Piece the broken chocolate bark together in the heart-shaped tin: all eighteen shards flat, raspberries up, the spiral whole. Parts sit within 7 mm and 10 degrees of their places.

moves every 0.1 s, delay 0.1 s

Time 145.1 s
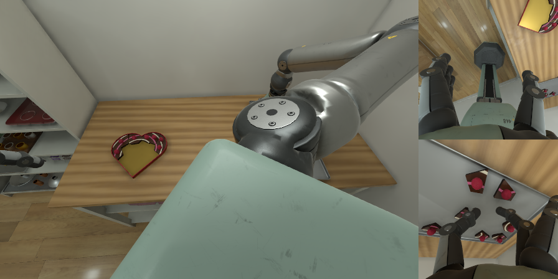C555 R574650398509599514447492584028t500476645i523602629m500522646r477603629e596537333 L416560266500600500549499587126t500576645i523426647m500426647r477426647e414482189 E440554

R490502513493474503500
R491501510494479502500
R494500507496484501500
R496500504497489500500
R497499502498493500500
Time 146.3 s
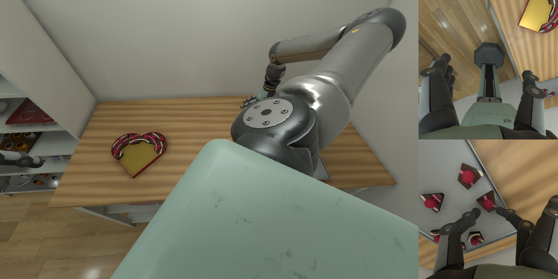C555 R567652406500600500411500546028t500476645i523602629m500522646r477603629e586539345 L416560266500600500549499587126t500576645i523426647m500426647r477426647e414482188 E440554

R499507499
R499510498
R500510499t500502500m500499500
R501508499t500505500m500496500
R500506499t500505500
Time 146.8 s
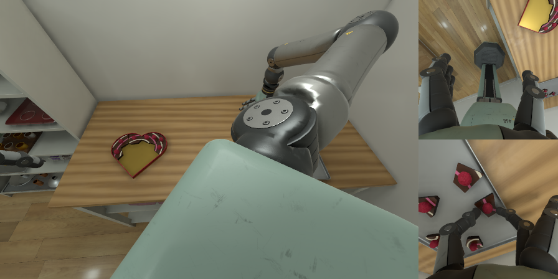C555 R567657406500600500411500546026t500477645i523602629m500521646r477603629e585540347 L416560266500600500549499587126t500576645i523426647m500426647r477426647e414482188 E440554

R500503498t500505500m500496500
R500501498t500505500m500496500
Rt500505500m500496500
R500500499t500501500m500499500
Rt500502499i500499500m500495498r500499501
Rt500503498i500496503m500493497r500496504
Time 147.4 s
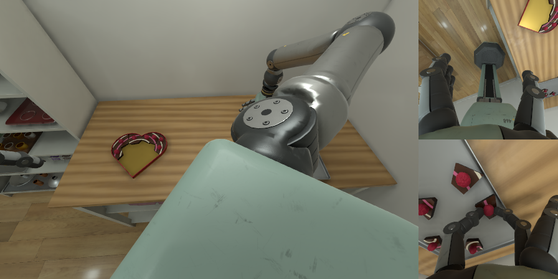C555 R567659406500600500411500546016t500483645i523602629m500517647r477603629e585541348 L416560266500600501549499587126t500576645i523426647m500426647r477426647e414482188 E440554

Rt500505499i500494505m500493498r500494505
R501498499i500494505r500494505
R501496499t500504499i500494505r500495504
R501491498i500493505r500495504
R499484498
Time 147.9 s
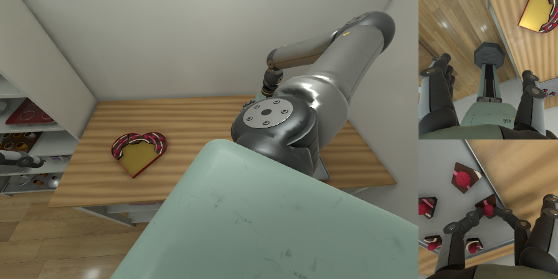C555 R567658406500600500411500546015t500484645i523595635m500516646r477596635e585541347 L416560266500600500549500587126t500576645i523426647m500426647r477426647e414482188 E440554

R490476496500499500500
R479472492500496500500i500497502r500499500e505496494
R462478487500493500500
R447488482500490500500
R440495480500489500500i500498501r500496502
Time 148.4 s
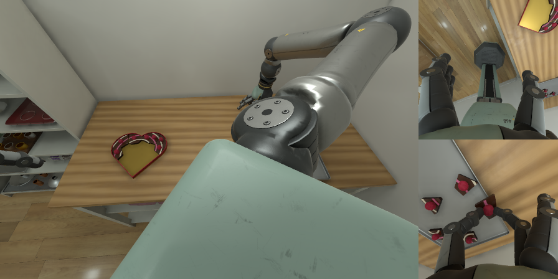C555 R557647403500600500409499541015t500484645i523589639m500516646r477592638e587538345 L416560266500600500549500587126t500576645i523426647m500426647r477426647e414482188 E440554

R438498480500489500500r500494503
R438499480499489500500
R439499479499489500500
R438499479500488500500
R438499479500488500500
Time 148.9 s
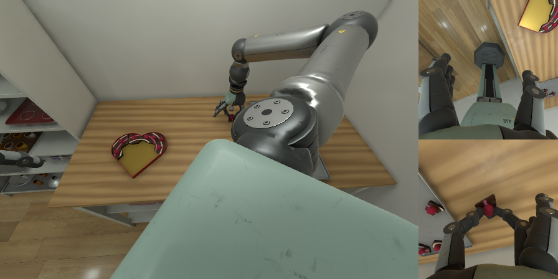C555 R527646393500600500403500524015t500484645i523587641m500516646r477587640e579543353 L416560266500600500549500587126t500576645i523426647m500426647r477426647e414482188 E440554

R440499480500489500500
R438498479500489500500
R439498480500489500500
R437499480500488500500
R439499480500488500500e447518516
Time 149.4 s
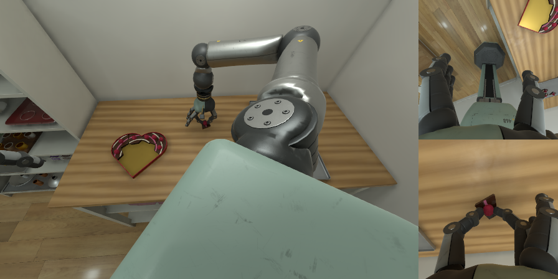C555 R490646381500600500400500500015t500484645i523587641m500516646r477586640e558555366 L416560266500600500549500587126t500576645i523426647m500426647r477426647e415482188 E440554

R439499479501489500500e443510513
R438498480501489500500e438502510
R438498480500489500500e435495506
R437498480500488501500e433487502
R439498479501488501500e433480497
